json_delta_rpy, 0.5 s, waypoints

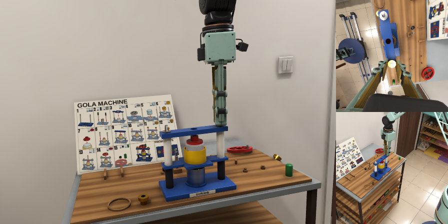R 763 -188 1113, 0 0 -100, 88 -48 0, 31. Base. Camera 144 268 1270, 90 -41 -18, -42 -90 -6

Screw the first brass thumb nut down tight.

{"arm": {"position": {"x": -0.1, "y": -0.1, "z": 0.0}, "rotation": {"roll": 0.0, "pitch": 0.0, "yaw": -13.3}, "grip": 0.00}, "base": {"forward": 0.0, "left": 0.1, "turn_left": 0.0}}
